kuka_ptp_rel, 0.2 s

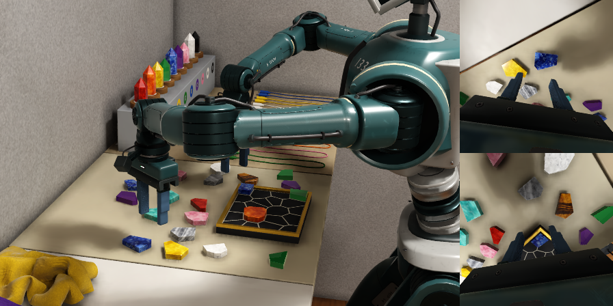R joints 93 42 -106 111 -92 77 -80, 414 -154 75, -1 0 -100, -51 -86 0, 50. L joints 91 34 -103 89 -89 78 -69, 501 159 73, 0 0 -100, 83 -55 0, 54. Torso joints 391. Base. Camera 17 1420 715, 24 -91 -35, -96 -26 3

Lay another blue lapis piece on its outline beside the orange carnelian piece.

R: PTP_REL {A1 -0.35, A2 0.23, A3 0.18, A4 -1.13, A5 0.00, A6 -0.04, A7 4.41}
L: PTP_REL {A1 -0.77, A2 -0.65, A3 -0.05, A4 -2.58, A5 -0.06, A6 -0.48, A7 0.72}
L: GRIP(67.8)
